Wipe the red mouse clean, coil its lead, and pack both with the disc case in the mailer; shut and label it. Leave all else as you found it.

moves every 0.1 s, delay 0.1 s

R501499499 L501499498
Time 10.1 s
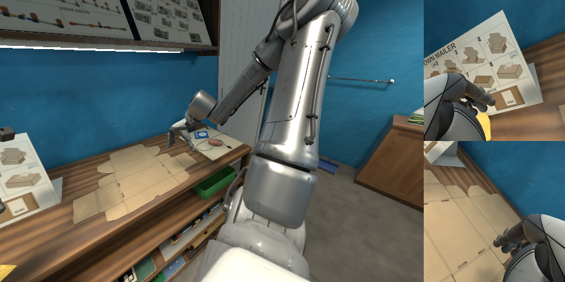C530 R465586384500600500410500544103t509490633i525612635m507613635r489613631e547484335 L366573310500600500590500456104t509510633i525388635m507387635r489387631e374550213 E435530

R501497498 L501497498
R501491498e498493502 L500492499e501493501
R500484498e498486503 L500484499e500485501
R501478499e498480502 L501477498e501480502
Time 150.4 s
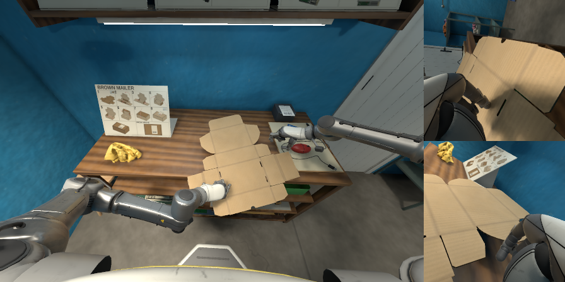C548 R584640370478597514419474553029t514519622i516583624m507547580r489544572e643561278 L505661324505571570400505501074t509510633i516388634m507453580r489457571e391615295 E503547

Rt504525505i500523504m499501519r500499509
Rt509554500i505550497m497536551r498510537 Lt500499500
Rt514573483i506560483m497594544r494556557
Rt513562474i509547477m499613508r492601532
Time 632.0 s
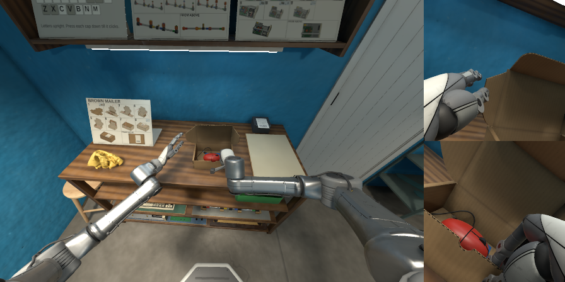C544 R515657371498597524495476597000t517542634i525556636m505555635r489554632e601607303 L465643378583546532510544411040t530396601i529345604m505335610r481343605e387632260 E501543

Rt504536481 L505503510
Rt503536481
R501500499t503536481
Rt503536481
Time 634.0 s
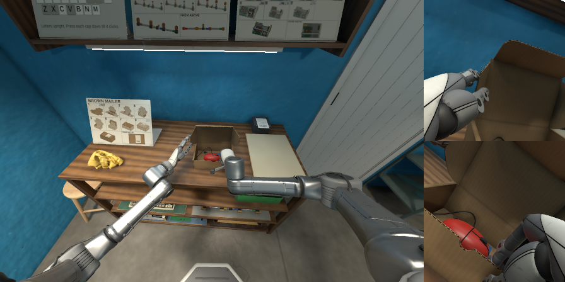C544 R515657371498597524495476597000t517542633i525556636m505555634r489554631e601607303 L477646376582546532510544411040t530396601i528345604m505335610r481343605e398638260 E501543

Rt502535482 L509500494
Rt501535482 L509500495i502502502
Rt501535482 L510500496
Rt501535482 L510500496501501501500i503502503
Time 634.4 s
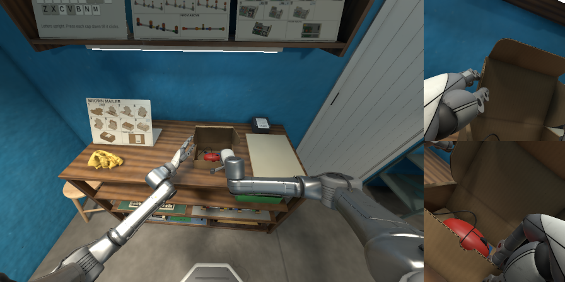C544 R515657371498597524495476597000t517542633i525556636m505555634r489553631e601607303 L481646374583546533511544411040t530396601i528344603m505335610r481343605e401640258 E501543

Rt501535482m500493497 L510500497i503503504
Rt501535482 L509500498i503503504
Rt501535482 L508499499
Rt501535482 L508499499
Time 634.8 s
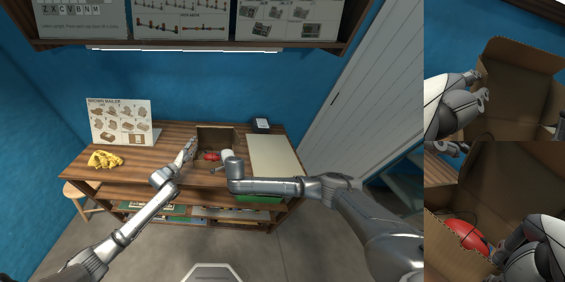C544 R515657371498597524495476597000t517542633i525556636m505555634r489553631e600607303 L484646374583546532510545411040t530396601i529345605m505335610r481343605e404641258 E501543

Rt501535482 L508499499i502502502
Rt501535482 L506499499
Rt500535482r500492496
Rt500535482
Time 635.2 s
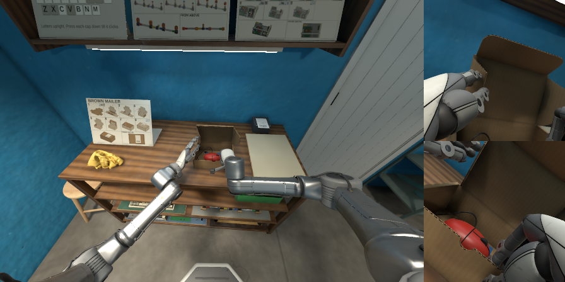C544 R515657371498597524495476597000t517542633i525556636m505555634r489553631e600607303 L487646374583546532510545411040t530396601i530345605m505335610r481343605e407642258 E501543

Rt500535482 Li501501501
Rt500535482 L499500500
Rt500535482 L491500500
Rt500535482 L480499500i500501501
Rt500535482 L472499504
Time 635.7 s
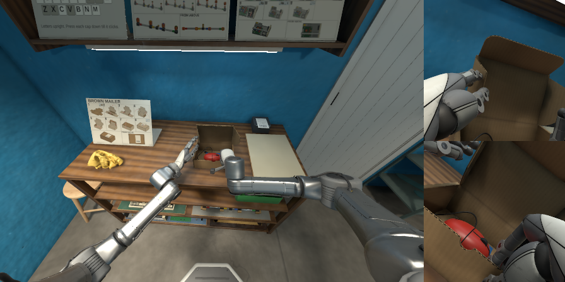C544 R515657371498597524495476597000t517542633i525556636m505555634r489553631e600607303 L484646374582546532510545411040t530396601i531346605m505335610r481343605e405642258 E501543

Rt499530486i495479490m500494497r500493496 L468499510i499501501
Rt499513496i498491497m500497499r500497499 L466498508i499500500
Rt500499500i499500500m500501500r500501500 L465496502i499499499
Ri499501500 L465495498
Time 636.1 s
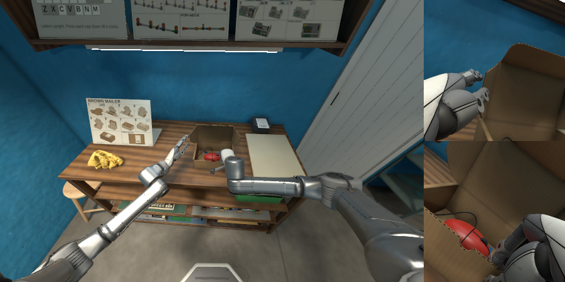C544 R515657371498597524495476597000t517541634i525556636m506555635r489553631e600607303 L470646377582546532509545411039t530396601i529346606m505335610r481343605e394636260 E501543

Rm500501500r500501500 L465495497
Rt500500499i500501500m500501500r500501500 L465495497
Rt500499500i500502500m500502500r500502500 L466495497
Rt499495500i500507499m500507500r500507500 L477496498
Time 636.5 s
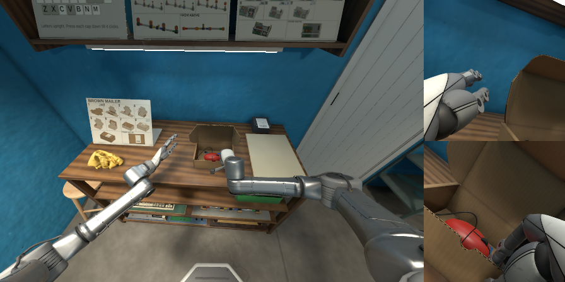C544 R515657371498597524495476597001t517540634i525558636m506557635r489555632e601607303 L455644376582546532509545411040t530396601i529345605m505335610r481343605e381628259 E501543

Rt498490500i500513499m500510500r500512500 L491498499
Rt498489500i500512499m501513500r500516500 L500499499
R501498499t498490500i500511500m501512500r500510499
R501484497t499495500r500509500
